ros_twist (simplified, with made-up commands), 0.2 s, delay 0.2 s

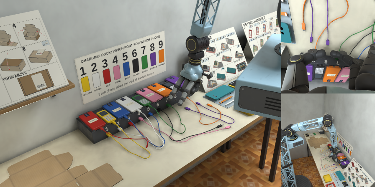R 561 -359 95, 12 3 -99, 18 98 5, 12, tips 0 -19 158, 30 125 157, 0 16 160, -30 125 157. Base. Camera 16 808 822, 52 -71 -48, -83 -55 -8

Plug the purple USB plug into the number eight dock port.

twist: {linear: {x: 0.002, y: 0.008, z: -0.009}, angular: {x: 0.00, y: 0.00, z: 0.00}}
gripper: {position: 0.012}
thumb: {thumb_x: 0.000, thumb_y: 0.000, thumb_z: 0.000}
index: {index_x: 0.000, index_y: 0.000, index_z: 0.000}
middle: {middle_x: 0.000, middle_y: 0.000, middle_z: 0.000}
ring: {ring_x: 0.000, ring_y: 0.000, ring_z: 0.000}
cmd_vel: {linear: {x: 0.000, y: 0.000}, angular: {z: 0.00}}
